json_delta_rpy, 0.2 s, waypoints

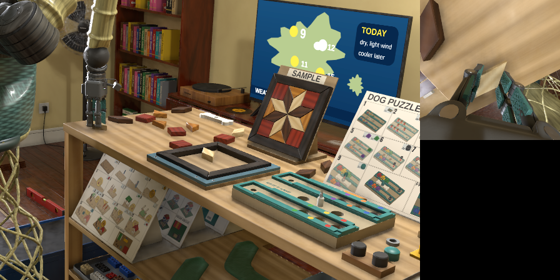R 517 76 932, 1 -1 -100, -83 -56 0, 37. Base. Camera -739 -1576 1486, 72 64 -28, 68 -73 7

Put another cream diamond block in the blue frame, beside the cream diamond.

{"arm": {"position": {"x": -0.6, "y": -7.8, "z": 24.8}, "rotation": {"roll": 0.0, "pitch": 0.0, "yaw": 0.5}, "grip": 0.00}, "base": {"forward": 0.1, "left": 0.0, "turn_left": 0.0}}
